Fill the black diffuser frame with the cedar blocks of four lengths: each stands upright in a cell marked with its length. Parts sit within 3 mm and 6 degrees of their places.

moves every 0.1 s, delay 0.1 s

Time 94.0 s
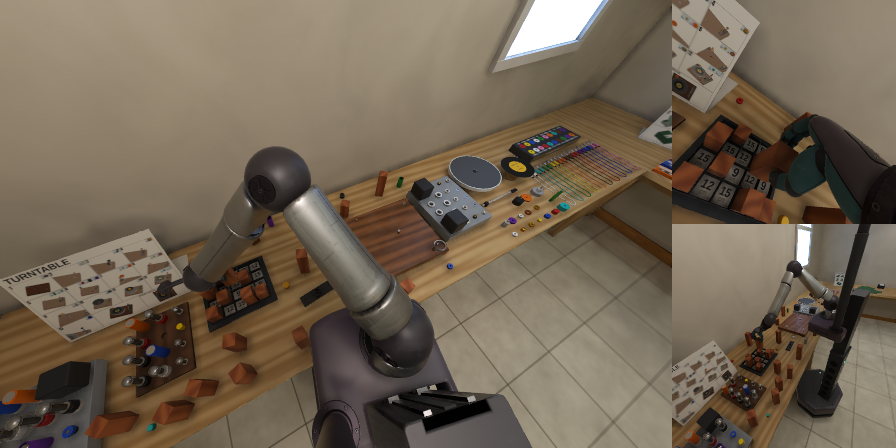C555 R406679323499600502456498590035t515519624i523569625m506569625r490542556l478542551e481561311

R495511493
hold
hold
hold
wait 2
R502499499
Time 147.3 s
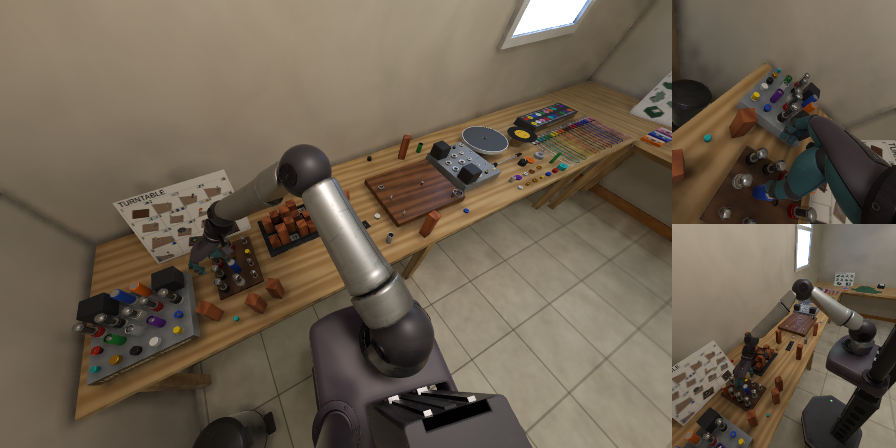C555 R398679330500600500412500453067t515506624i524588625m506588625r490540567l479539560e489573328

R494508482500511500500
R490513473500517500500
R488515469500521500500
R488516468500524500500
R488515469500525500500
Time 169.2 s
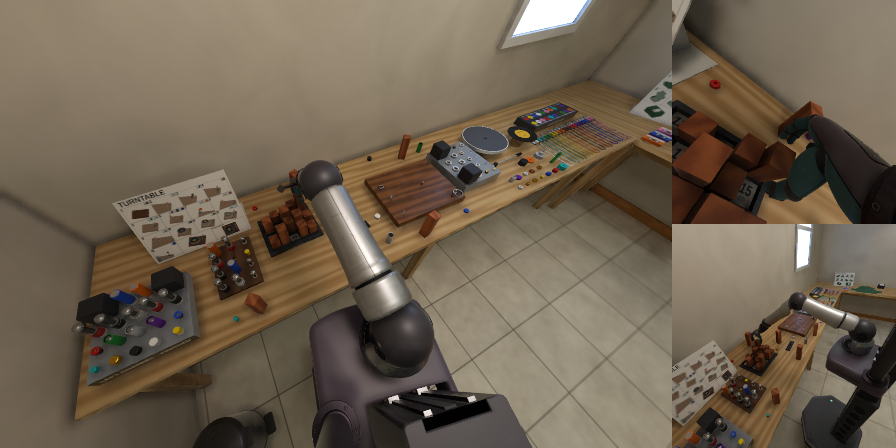C555 R457700429498600500453499588067t514505624i524588625m506588625r490541564l479539559e494592341

R495453474500494500500r500499501
R491460457500492500500r500499501
R487472442500490500500
R485484434500488500500
R484492430500487500500
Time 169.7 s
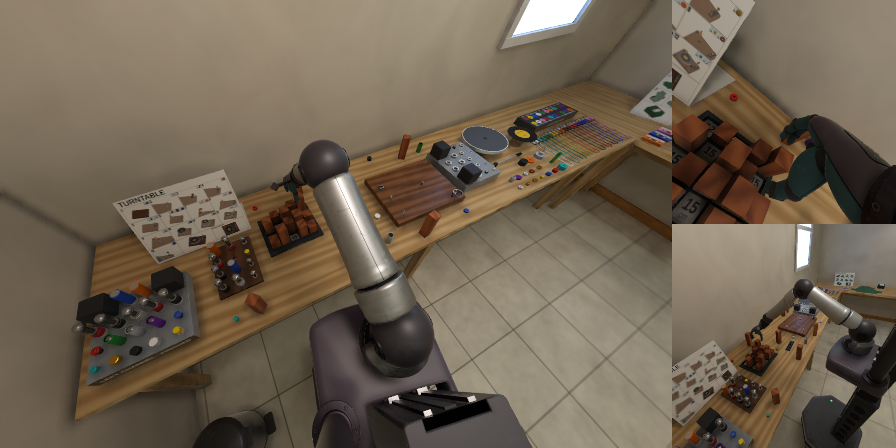C555 R454685416498600500445499583067t514505624i524588625m506588625r490540566l478539560e497575335

R483498428499486500500
R483501428499486500500
R483503428500485500500
R483504428500485500500
R483505428500485500500
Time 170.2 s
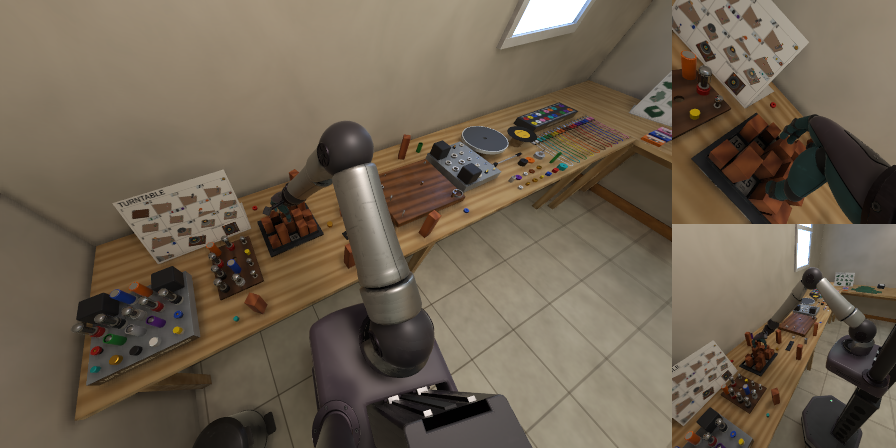C555 R447684390499600500432499573067t514505624i524588625m506588625r490540566l478539560e507564332

R483505428500485500500
R483506428500485500500
R483506429500485500500e504502503
R483506429500485500500e499503502
R483506429499485500500e494505502
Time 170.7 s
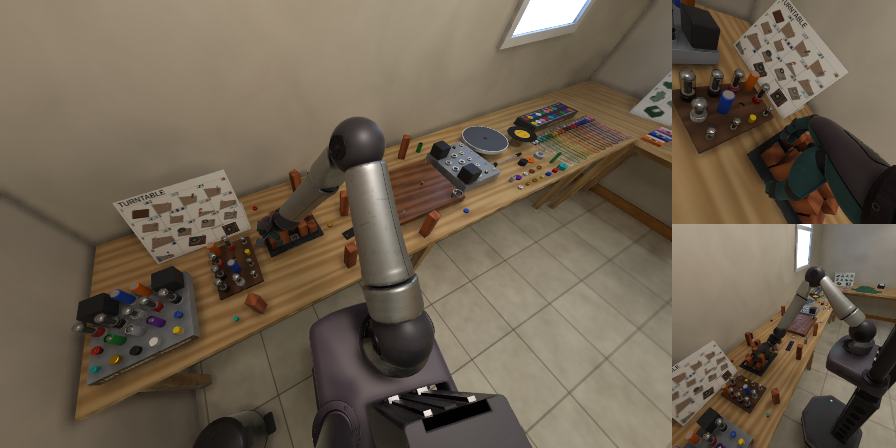C555 R440687359499600500417499556067t514505624i524588625m506588625r490540566l478539560e512562333

R483506428500485500500e488505500
R483507428500486500500e483506499
R484507428500487500500e479507498
R484508429500487500500e475509496
R484508430500488500500e471510494
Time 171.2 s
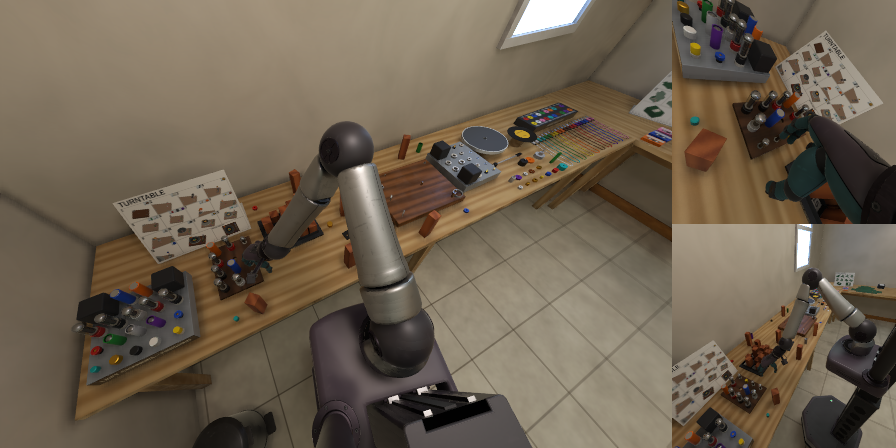C555 R432690331499600500408499539067t514505624i524588625m506588625r490540566l478539560e508564333

R486509436500490500500e470511494
R488508447499492500500e473511494
R492506463500495500500e480509496
R497504479
hold
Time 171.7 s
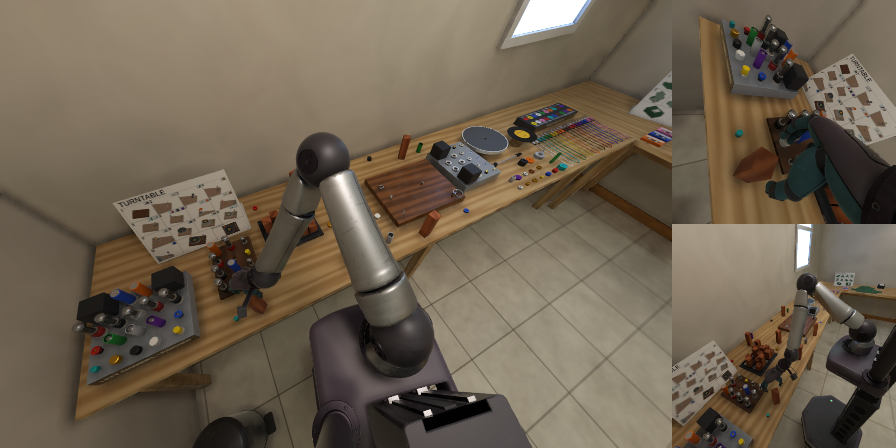C555 R427693310500600500404500527067t514505624i524588625m506588625r490540566l478539560e497568331

hold
hold
hold
R500507498500499500500t501506500i500495500m500495500
R500515498
R501523498499499500500t500506500i500495500m500495500
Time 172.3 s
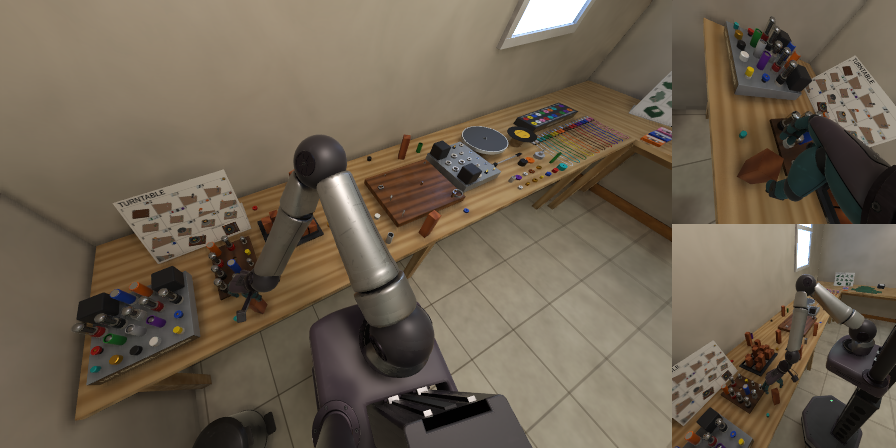C555 R427695308500600500404500526062t515508624i524585625m506585625r490540566l478539560e496569331

R501525498t500505500i500495500m500495500
R502523499t500504500i500495500m500495500
R502517499500500500500t500504500i500495500m500495500
R502510499t500504500i500495500m500495500
R501505499t500504500i500495500m500495500
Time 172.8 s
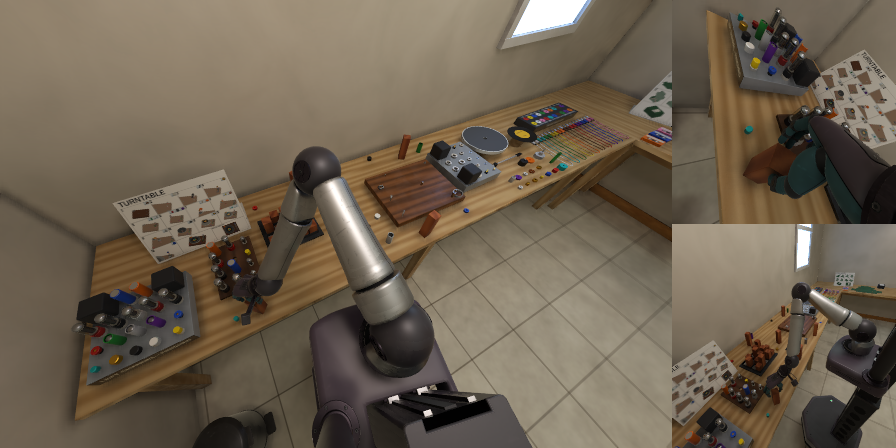C555 R427704308500600499403500526047t515515624i524578625m506578625r490540566l478539560e493579335

Rt500504500i500495500m500495500
Rt500504500i500495500m500495500
Rt500504500i500495500m500495500
Rt500499500i500495500m500494500
Rt500506499i499498499m500497499
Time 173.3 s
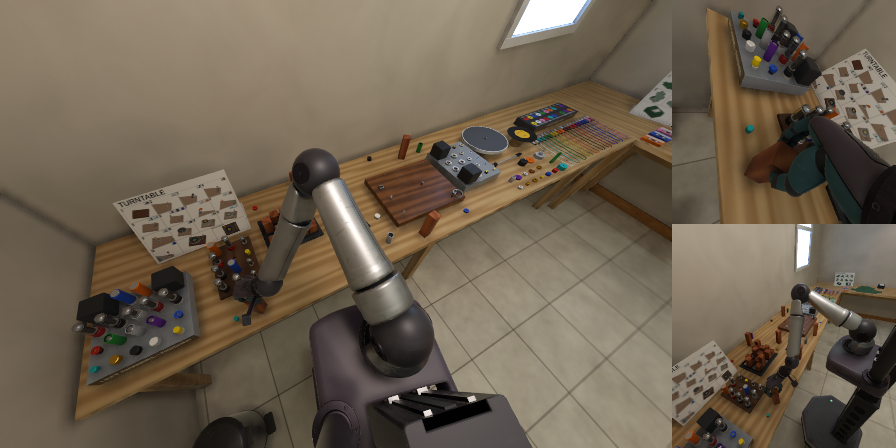C555 R427705308500600499403500526037t515518624i524571626m506571626r490540566l478539560e493580336

Rt501515498i499496499m500496498r500500497l501501498
Rt502522495i499494498m500494497
Rt501520496i499492498r500500497l501501497
Rt501519496i499490498m499490497r500500497
Ri499489498r500500497l500500498
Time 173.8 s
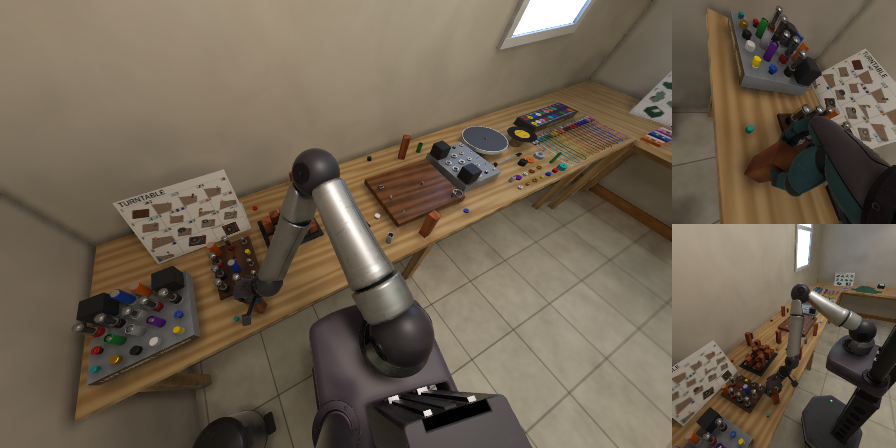C555 R427705308500600499403500526035t515521624i524571625m507571625r490540563l479540557e493580336

R501497500r500500497l500500498
R502489500
R502478501500501500500r500501497l500501498
R502462505500504500500e511462483
R503449511500507500500r500501498l500501498
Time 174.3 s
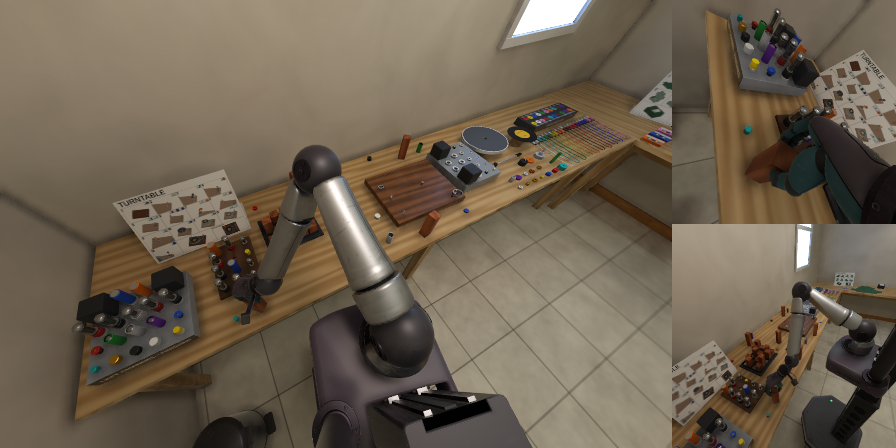C555 R427701308500600499404500526035t515520624i524570625m506570625r490541558l479540554e494577334

R504442522500510500500
R506442533500512500500r499501499l500501498
R507448545500513501500
R507455554500514501500
R507463561500515501500r500501499
